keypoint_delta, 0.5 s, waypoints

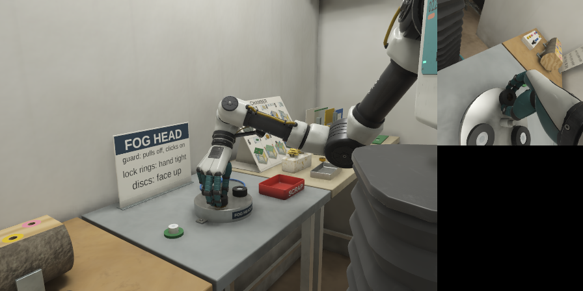R -7 318 804, 0 100 0, -43 0 -90, 35, tips 15 22 124, 24 72 125, 5 71 125, -10 42 56, -22 42 51. Camera 1234, -1 21 98, 100 3 0

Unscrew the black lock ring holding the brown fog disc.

R500499499526501495476501504t500494500i500505500m500505500r499500500l500500500
